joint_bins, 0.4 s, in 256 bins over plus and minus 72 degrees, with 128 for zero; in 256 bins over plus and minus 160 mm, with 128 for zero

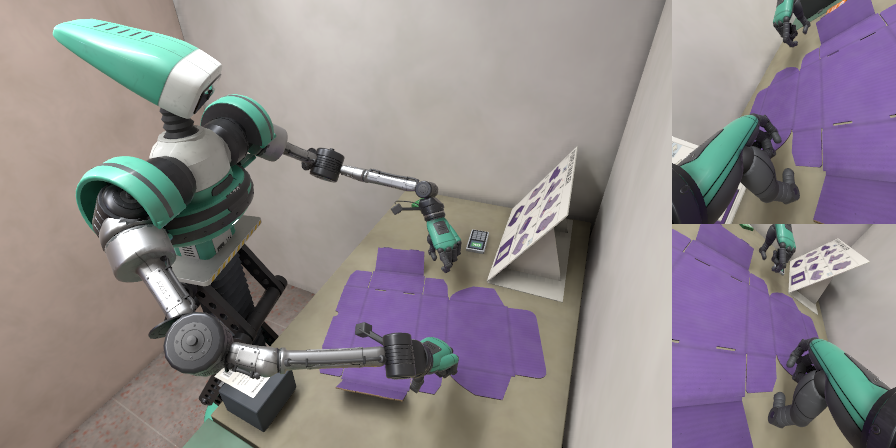R joints 52 33 -57 62 88 -54 -54, 582 -152 55, 5 4 -100, 45 89 6, 26, tips 17 18 106, 16 75 107, 6 44 75, -10 40 66, -21 39 59. L joints 41 36 -40 68 79 -59 -52, 568 210 54, 6 -4 -100, -53 85 -6, 26, tips 16 -18 107, 16 -75 107, 6 -44 75, -10 -40 66, -22 -39 60. Torso joints 384. Base. Camera 621 -675 792, -31 78 -55, 95 31 -10

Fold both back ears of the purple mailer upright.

124 119 132 109 134 131 110 70 128 128 128 128 128 128 128 128 128 128 128 128 128 128 128 125 120 130 112 133 133 112 70 128 128 128 128 128 128 128 128 128 128 128 128 128 128 128 128 128 128 128
